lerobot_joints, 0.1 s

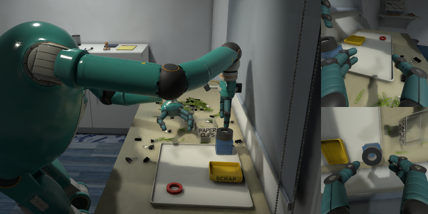R joints 93 52 -54 71 80 -96 -29, 619 -225 129, 1 2 -100, 41 91 2, 68, tips 0 -43 146, 12 42 147, -12 42 147. L joints 55 15 -26 82 93 -65 22, 468 -138 84, -14 -96 -25, -99 15 -2, 80, tips 0 49 145, 12 -48 147, -12 -48 147. Torso joints 410. Base. Camera 129 -1133 558, 25 90 -35, 96 -27 -2
{"right_j1.pos": 92.7, "right_j2.pos": 51.8, "right_j3.pos": -54.3, "right_j4.pos": 70.8, "right_j5.pos": 79.7, "right_j6.pos": -95.9, "right_j7.pos": -28.6, "right_grip.pos": 54, "right_thumb_x.pos": 0.0, "right_thumb_y.pos": -43.1, "right_thumb_z.pos": 145.8, "right_index_x.pos": 11.5, "right_index_y.pos": 41.7, "right_index_z.pos": 146.5, "right_middle_x.pos": -11.5, "right_middle_y.pos": 41.7, "right_middle_z.pos": 146.5, "left_j1.pos": 55.3, "left_j2.pos": 15.0, "left_j3.pos": -26.1, "left_j4.pos": 82.1, "left_j5.pos": 93.1, "left_j6.pos": -64.5, "left_j7.pos": 21.5, "left_grip.pos": 63, "left_thumb_x.pos": 0.0, "left_thumb_y.pos": 49.1, "left_thumb_z.pos": 145.3, "left_index_x.pos": 11.5, "left_index_y.pos": -47.7, "left_index_z.pos": 146.8, "left_middle_x.pos": -11.5, "left_middle_y.pos": -47.7, "left_middle_z.pos": 146.8, "t1.pos": 410.4, "forward.pos": 0.0, "left.pos": 0.0, "turn_left.pos": 0.0}

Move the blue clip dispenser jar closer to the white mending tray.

{"right_j1.pos": 93.0, "right_j2.pos": 50.4, "right_j3.pos": -55.5, "right_j4.pos": 68.8, "right_j5.pos": 79.0, "right_j6.pos": -96.4, "right_j7.pos": -31.3, "right_grip.pos": 54, "right_thumb_x.pos": 0.0, "right_thumb_y.pos": -43.6, "right_thumb_z.pos": 145.7, "right_index_x.pos": 11.5, "right_index_y.pos": 42.0, "right_index_z.pos": 146.5, "right_middle_x.pos": -11.5, "right_middle_y.pos": 42.0, "right_middle_z.pos": 146.5, "left_j1.pos": 55.8, "left_j2.pos": 13.2, "left_j3.pos": -26.8, "left_j4.pos": 78.5, "left_j5.pos": 93.4, "left_j6.pos": -64.5, "left_j7.pos": 19.5, "left_grip.pos": 64, "left_thumb_x.pos": 0.0, "left_thumb_y.pos": 49.6, "left_thumb_z.pos": 145.2, "left_index_x.pos": 11.5, "left_index_y.pos": -47.8, "left_index_z.pos": 146.7, "left_middle_x.pos": -11.5, "left_middle_y.pos": -47.8, "left_middle_z.pos": 146.7, "t1.pos": 410.4, "forward.pos": 0.0, "left.pos": 0.0, "turn_left.pos": 0.0}
